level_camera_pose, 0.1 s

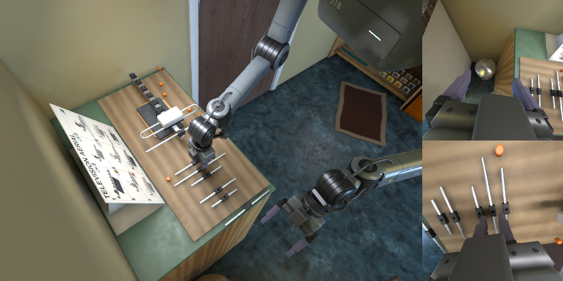R -3 894 474, 0 100 0, -61 0 79, 27. L 215 760 180, -53 76 -37, -57 0 82, 94. Base. Camera 967, 3 84 54, 100 -4 0
R499724369500600500439500579027 L554690295447576463443500582094 B500500500

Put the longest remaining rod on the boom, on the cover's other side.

R499725369
